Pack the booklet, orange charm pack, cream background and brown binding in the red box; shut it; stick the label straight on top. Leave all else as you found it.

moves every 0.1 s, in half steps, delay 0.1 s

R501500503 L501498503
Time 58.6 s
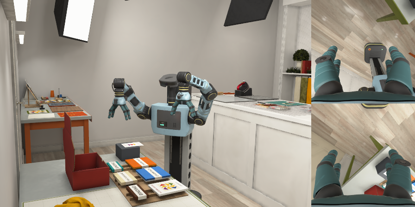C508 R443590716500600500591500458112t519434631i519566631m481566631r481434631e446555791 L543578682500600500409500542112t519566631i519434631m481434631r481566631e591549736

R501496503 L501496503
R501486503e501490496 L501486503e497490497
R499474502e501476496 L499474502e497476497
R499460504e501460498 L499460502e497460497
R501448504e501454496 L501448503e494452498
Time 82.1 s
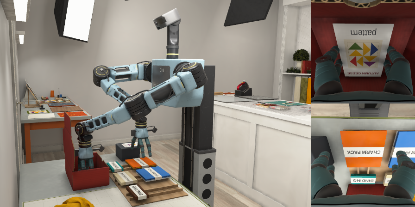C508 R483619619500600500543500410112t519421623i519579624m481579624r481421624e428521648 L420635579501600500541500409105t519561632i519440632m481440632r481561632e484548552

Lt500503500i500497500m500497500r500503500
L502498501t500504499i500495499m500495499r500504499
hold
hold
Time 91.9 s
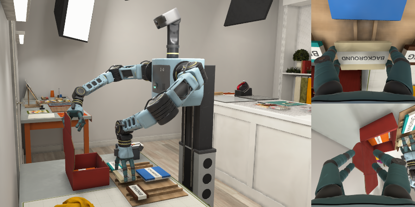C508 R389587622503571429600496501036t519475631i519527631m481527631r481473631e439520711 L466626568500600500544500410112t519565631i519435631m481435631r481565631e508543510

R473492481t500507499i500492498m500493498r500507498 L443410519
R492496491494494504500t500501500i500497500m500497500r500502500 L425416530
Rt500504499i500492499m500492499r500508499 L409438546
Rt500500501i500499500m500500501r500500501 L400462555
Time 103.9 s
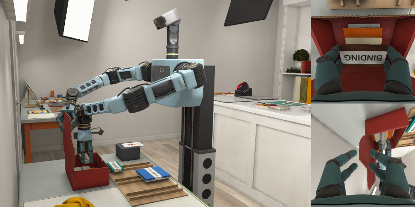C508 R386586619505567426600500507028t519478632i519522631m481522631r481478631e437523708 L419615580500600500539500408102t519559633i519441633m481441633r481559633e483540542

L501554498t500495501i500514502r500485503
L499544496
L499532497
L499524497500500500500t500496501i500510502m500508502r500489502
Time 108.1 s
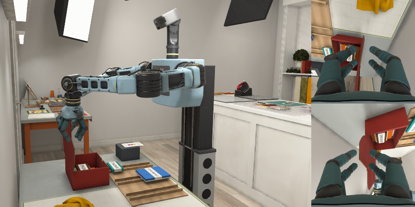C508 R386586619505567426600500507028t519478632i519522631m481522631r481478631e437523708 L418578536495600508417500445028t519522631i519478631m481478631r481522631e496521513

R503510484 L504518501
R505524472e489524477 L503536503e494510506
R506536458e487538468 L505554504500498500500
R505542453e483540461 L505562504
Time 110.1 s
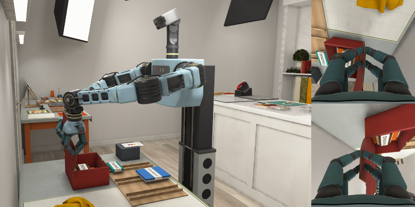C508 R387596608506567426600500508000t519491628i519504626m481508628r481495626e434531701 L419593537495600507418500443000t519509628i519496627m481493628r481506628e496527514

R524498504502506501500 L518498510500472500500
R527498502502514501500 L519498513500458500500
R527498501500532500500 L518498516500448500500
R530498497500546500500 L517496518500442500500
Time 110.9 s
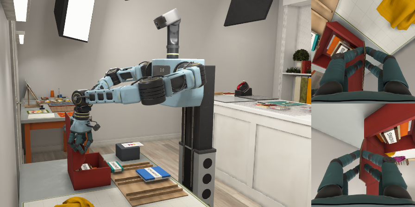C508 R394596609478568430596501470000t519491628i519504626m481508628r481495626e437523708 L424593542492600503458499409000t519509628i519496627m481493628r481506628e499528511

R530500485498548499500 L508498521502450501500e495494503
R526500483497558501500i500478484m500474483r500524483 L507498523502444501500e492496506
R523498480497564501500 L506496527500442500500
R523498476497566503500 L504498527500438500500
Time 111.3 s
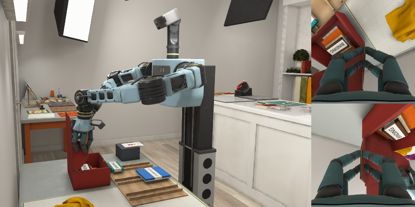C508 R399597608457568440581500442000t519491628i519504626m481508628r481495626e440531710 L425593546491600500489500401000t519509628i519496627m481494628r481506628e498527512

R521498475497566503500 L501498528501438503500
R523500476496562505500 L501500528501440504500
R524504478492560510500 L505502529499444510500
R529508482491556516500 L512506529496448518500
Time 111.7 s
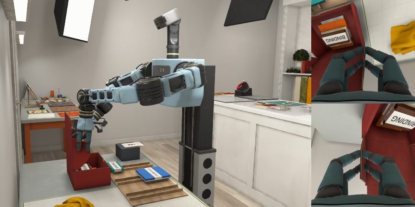C508 R402597604436566459554500416000t519491628i519504626m481508628r481495626e438541701 L425593550490599496526499403000t519508628i519496627m481494628r481506628e497528513

R532512487487550521500 L517510531494452523500
R531516489483544526500 L520514528493458527500
R530518493481536527500 L521516526492466531500
R528520499480528529500 L523520520491476533500t500482490r500472480e516514490
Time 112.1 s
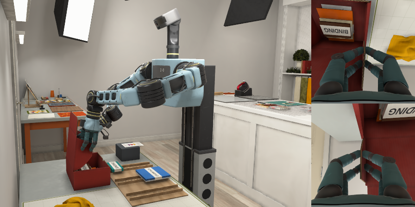C508 R407599603418551475527497404000t519491628i519504626m481508628r481495626e440553691 L429596555474596486552502415000t519508628i519496627m481494628r481506628e499531512

R526524504481516532500 L526522517491486535500e516512490
R523524507483508532500 L527524515489494534500
R521526507485502533500t500516492 L525526513487500532500
R519526506486500531500 L524526510486500529500
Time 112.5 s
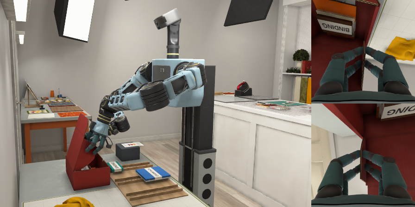C508 R411603604409534475523493403000t519491628i519504626m481508628r481495626e444560688 L432599557458588479555506417000t519508628i519496627m481493628r481506628e502533511

R517526506486500529500 L520526509486500529500
R515522507487500525500 L518524508489500526500
R511520504489500522500 L515522507491500522500
R510514503492500518500 L511516504492500516500t500486494i500520488m500524485r500477485
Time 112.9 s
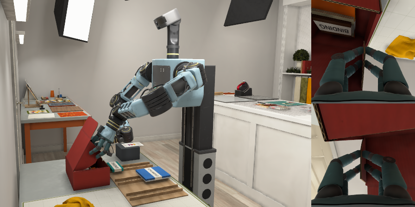C508 R413607605405516473525489404000t519491628i519504626m481508628r481495626e448564686 L435603559445579473554509416000t519508628i519496627m481493628r481506628e504538511

L508510502494500511500t500491496i500513493m500517490r500483490
R504502501 Lt500495498i500507496m500510495r500490495
L502502501t500499499i500501499m500502499r500498499
Lt500501500i500499500m500499500r500501500
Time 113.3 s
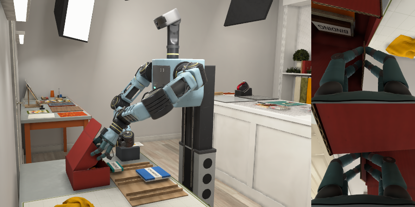C508 R413608605404512473526488404000t519491628i519504626m481508628r481495626e449565685 L436604559441575471553510416000t518510629i519494628m481492629r481507628e504539511

Lt500502500i500498500m500498500r500503500
Li500498500r500502500
hold
Rr500525482
Lt500500499
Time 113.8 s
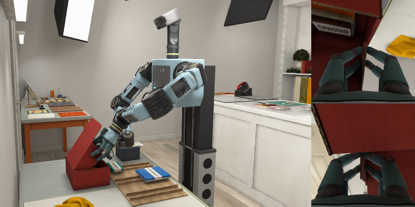C508 R413608605404512473526488404000t519491628i519504626m481508628r481495626e449565685 L436605559441575471553509416004t518512629i519492628m481490629r481510628e504539511

hold
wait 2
L515482507t500502500i500495500m500495500r500504500
L530464512500502500500t500508501i500489502m500490501r500509501
L548444514497512495500t500524502i500476503m500477502r500522502
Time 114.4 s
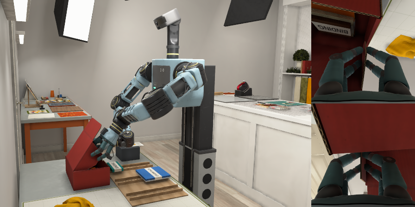C508 R413608605404512473526488404000t519491628i519504626m481508628r481495626e449565685 L437603559441576472553510416008t518514628i519490628m481489629r481511629e504538511

L556434510496528488500t500535501i500470503m500472502r500529502
L550442495490548478500i500475502m500476502
L538458479487564470500t500511500m500485500e550426449
Rt500515493i500477484 L527466469484574465500t500498501m500493500r500507500
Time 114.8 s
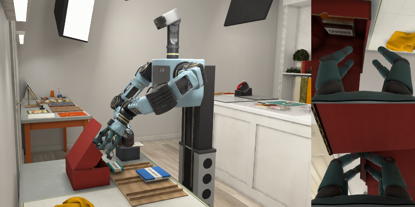C508 R413608605404512473526488404000t519491628i519504626m481508628r481495626e449565685 L445593560443580480536502407069t518548630i519463631m481462631r481538631e511529504

L521466469485578463500
L511456472485580463500i500498500
L503442478485580463500t500498500m500499500r500501500
L492420487485580463500
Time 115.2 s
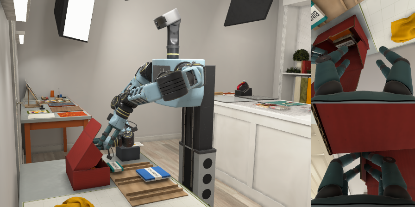C508 R413608605404512473526488404000t519491628i519504626m481508628r481495626e449565685 L449586555459591498482489402069t518543631i519458631m481458631r481542631e518517498

L480404496485580463500
L471392505485580463500
L462390513485580463500
L446406531486576466500
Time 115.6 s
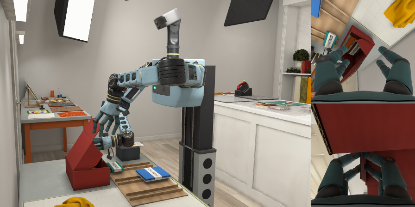C508 R413608605404512473526488404000t519491628i519504626m481508628r481495626e449565685 L445571554478597503441489420069t518542631i519458631m481458631r481542631e512506502

L427434548488568471500e393464581
L416474565492550479500e389484594
L411506572494532487500e398502599
L412528574496520492500e410520601
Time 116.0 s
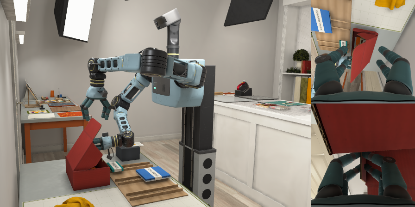C508 R413608605404512473526488404000t519491628i519504626m481508628r481495626e449565685 L433561563497600502414498449069t518542631i519458631m481458631r481542631e493502517

L417538572497514497500e422526603
L436544565498508499500
Rr500525481 L456546557497506501500
L477544543
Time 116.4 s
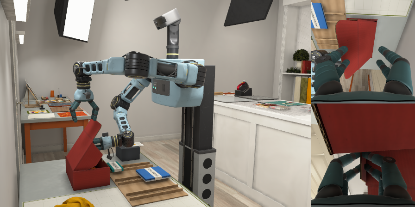C508 R413608605404512473526489404000t519491628i519504626m481508628r481495626e449565685 L419567575501600501410501457069t518542631i519458631m481458631r481542631e481507534

L492538531499500502500
L503528518
L511518510503500499500
L518516508504500495500
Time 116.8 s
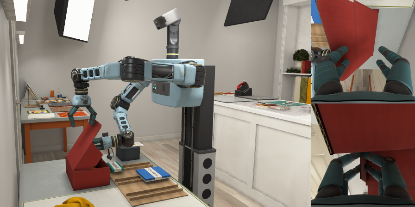C508 R413608605404512473526489404000t519491628i519504626m481508628r481495626e449565685 L417574581501600500410501457068t518542631i519458631m481458631r481542631e479510537

L522518509505500491500
L524526510506500489500
L522530509506500487500
L521536507506500487500i500498500
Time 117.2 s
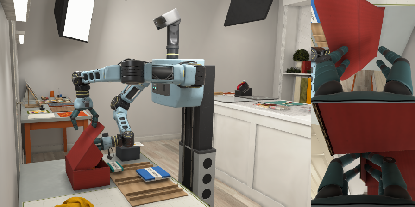C508 R413608605404512473526489404000t519491628i519504626m481508628r481495626e449566685 L420577583507600503410507458067t518542631i519459631m481458631r481542631e479513537

L519540506506500487500
L515542505506500489500m500498500
L511542504504500489500i500498500
L508542501503500490500
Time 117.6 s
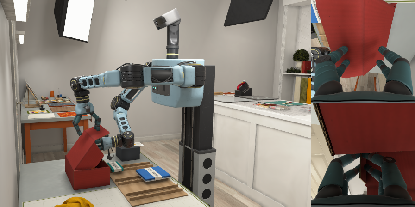C508 R413608605404511473526489404000t519491628i519504626m481508628r481495626e449566685 L423583584515599507411517458068t518542631i519458631m481458631r481542631e479518539

L506540500503500490500t500499500i500501500m500501500r500498500e496522520
L506536500i500501500m500501500r500499500e498516514
L506532500
L506526500498500508500t500495500i500508500m500508500r500492500
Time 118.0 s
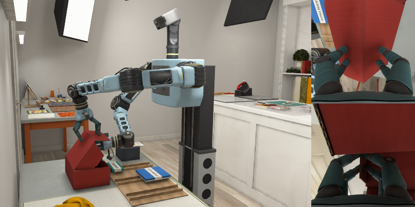C508 R413608605404511473526488404000t519491629i519504626m481508628r481495626e449565684 L424589584521597510412523459067t518542631i519459631m481459631r481541631e478521542

Rt500511495i500482488m500480488r500520486 L506520500494500513500t500490499i500515499m500515499r500484499
R502496501502496501500t500504499i500494497m500493497r500507496 L506512500t500494500i500509500m500509500r500491500
R502498501506490502500t500499500i500501500m500501500r500499500 Lt500502500i500497500m500497500r500502500
R504500501510484503500t500497500i500503500m500503500r500497500 Li500494500r500504500
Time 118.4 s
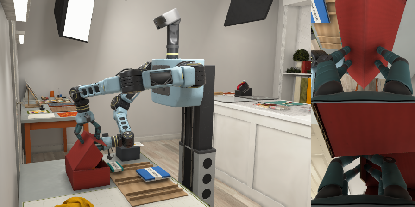C508 R413608605405511472527489404000t519490629i519504626m481509628r481494626e449565685 L424592584516598507411518458056t518537631i519465631m481465631r481537631e479521540

R509502505513480504500t500497500i500503500m500503500r500497500 Lm500494500
R523502512511482504500m500503500 Li500496501m500496501
R542502520510486501500t500499500 Lr500501500
R564502529e507498523 Lr500499500
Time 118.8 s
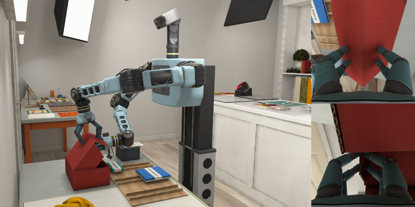C508 R416609606408511462538496407005t519487629i519507627m481512628r481490627e448562690 L424592584516598507411518458066t518540631i519458631m481458631r481540631e479521540

R580500537502496501500r500502499e514504521 Lr500499500
R585490543e517506525 Li500502500m500503500
R579476543t500499500i500503501m500501500r500501500e516502528 L501500498499500504500t500499500i500499500m500501500r500499500
R553452536t500497501i500507503m500504502r500495503e506488533 L503504499497500510500t500494500i500509500m500509500r500490500
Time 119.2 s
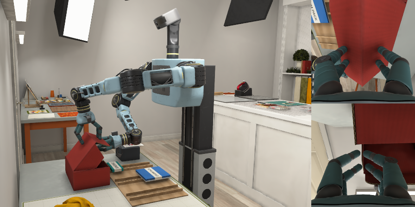C508 R429608613409512460540498409005t519487629i519508627m481513628r481491627e450563695 L424592584516598507411518458067t518540631i519457631m481457631r481540631e479521540

R525432527t500496501i500508503m500505502r500493503e497474535 L503508499492500516500
R507430517t500496501i500508503m500505502r500492503e493472529 L503512499490500524500t500495500m500509500
R499446510t500497501i500506502r500494502 L503512499487500527500
R498468506r500496502 L503514497487500527500
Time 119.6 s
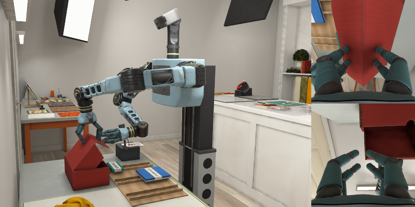C508 R434597618409513460540498409017t519483630i519516630m481517630r481484630e450558700 L424593585506600503410507458057t518534631i519461631m481461631r481532631e480519537

L503514497487500527500
L503514497488498530500
Rm500501500 L503514499488500530500e503478490
L501510498491500522500e504484495
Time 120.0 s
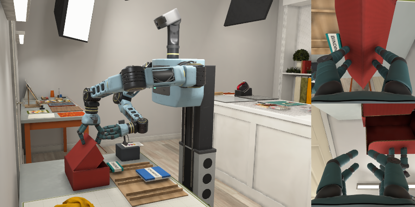C508 R433595618409512460540498408021t519481631i519518631m481518631r481481631e449557701 L424596585487599494410486458054t518534631i519463631m481463631r481530631e481517534

hold
hold
hold
Li500502500
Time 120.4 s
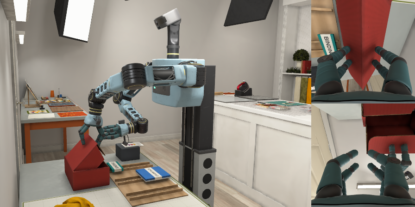C508 R433594618409512460540498408021t519481631i519518631m481519631r481481631e449557701 L424596585483598492411481459054t518534631i519464631m481464631r481530631e481516534

hold
hold
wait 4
R506498508515498505500t500498501i500503501m500502501r500498500 L506510500494500511500
R512498521530494510500 L514520502489500520500
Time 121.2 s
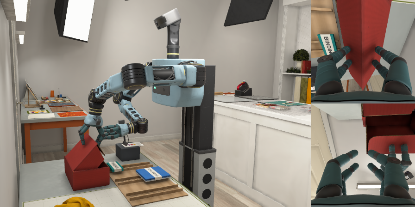C508 R434594619409512460540500408022t519481631i519519631m481519631r481481631e449557701 L425597585482598491411480459054t518534631i519464631m481464631r481530631e481516534

R517496537551490519500t500498500m500502500 L521528507487500527500
R524496548566486524500i500501500 L521530507486500529500
R530494556575484529500e502464539 L521530507488500530500t500492499i500509499m500509499r500493499
R534496562577484527500e504464539 L519530506488500530500
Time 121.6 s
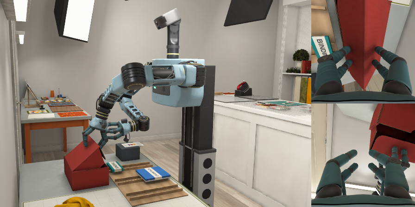C508 R437594627411516458545538419026t519479631i519521631m481521631r481479631e450552708 L428601586466593484416462461051t518532631i519465631m481466631r481530631e480516535

R543498567579484530500e517468545 L519532506487500527500t500494499
R555502571579484528500e534476551 L517534506487500527500t500501500i500502500m500502500r500501500
R572504576575486529500e549482556 L517534506487500527500i500502500m500502500
R585506581569486527500e557486552 L515532505489500526500t500503500i500501500m500500501r500503500
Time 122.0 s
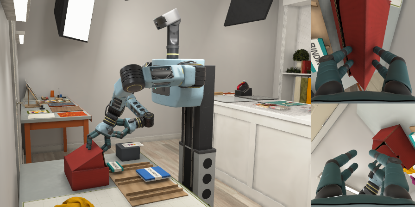C508 R448594641412521458540581457026t519479631i519521631m481521631r481479631e455547717 L430608587449583476425444465047t518531631i519468631m481468631r481531631e479519539

R594510579560488524500e557492544 L513526504498500506500t500503500r500502500
R598514579553490519500e554500535 L511516504507500485500t500504500i500499500m500498500r500503500
R602514575547492518500e554504528 L510510503515500467500t500503501i500498500m500498500
R602516574543492516500e556508523 L510510501519500460500r500501500
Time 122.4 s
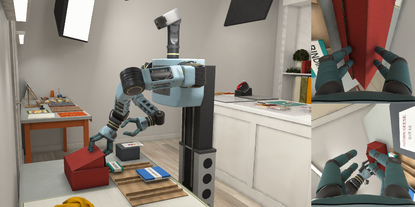C508 R463597654412524459533593485026t519479631i519521631m481521631r481479631e465546724 L432610588454586478422449464052t518535631i519468631m481467631r481535631e479521540

R603526572539492515500e561514518 L508508501522500459500
R600538567534492513500e567520514 L508510501520500458500
R591552557524496510500e571526509 L504510499519500460500t500497500i500505500m500505500r500496500
R578562545517498506500e573526503 L502510501519500460500t500493499i500510499m500510498r500490499
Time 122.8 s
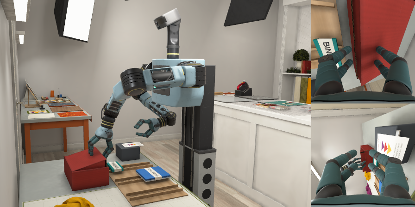C508 R480603666412525460525597507026t519479631i519521631m481521631r481479631e476550726 L433612589478597489412475459053t518536632i519467631m481467631r481536631e480522537

R558558529e563522500 L503510499519500462500i500510499m500510498r500489499
R539546517 L503510499518500464500t500491498i500509498m500509498r500487498
R521526507 L501510498518500466500i500505499m500505499r500491499
R510512503 L501510498515500467500t500498500i500499500m500499500r500497500
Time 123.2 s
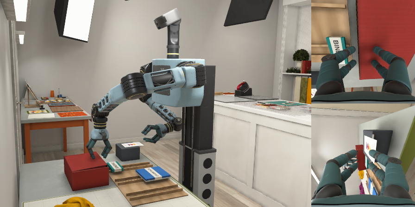C508 R488611670412526461523597510026t519479631i519521631m481521631r481479631e485553726 L434614589501600500409501458034t518527630i519477629m481477629r481525630e480527537

L500508500513500475500t500502501i500496501m500496501r500502501
R503500499 L503502499508500484500t500504501i500494501m500494501r500504501
L501482496504500493500t500505501i500491501m500491501r500508501
L500462487504500501500t500496501i500505501m500504501r500495501
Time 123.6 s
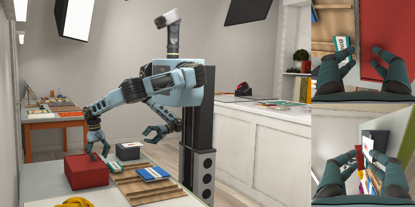C508 R488612671412526461524597511026t519479631i519521631m481521631r481479631e485553726 L434614589513599506410515458042t518530631i519472630m481472630r481528631e480530539

L488454458509500511500t500489501i500511501m500511501r500489501e515470448
L478458425515498518500t500488500i500511500m500511500r500488500e532472422
L469470397521498526500t500487500i500512500m500512500r500487500e548482406
L463480383524498529500t500494498i500508498m500507498r500492498e561494404
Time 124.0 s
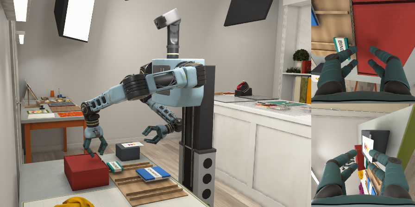C508 R489612671412526461524597510026t519479631i519521631m481521631r481479631e485553726 L430607578504599514410509458020t518518631i519482631m481481631r481518631e485525527

L463486381524498529500t500485494i500522491m500522491r500478490e564504416
L465488389520498528500t500496500i500504500m500504500r500497500
L474490412516498522500m500501502
L483494437511498516500t500501501i500501501m500501501r500498501
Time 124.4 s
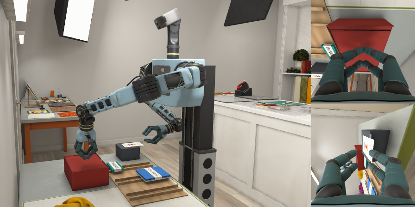C508 R489612670412526461524597511026t519479631i519521631m481521631r481479631e485553726 L423605559487595527409500458002t518510630i519492629m481491629r481508629e496527514

L490498465t500488494i500518491m500519491r500481490
L496498486503500505500t500500501i500498501m500499501r500502501
Lt500503502
hold
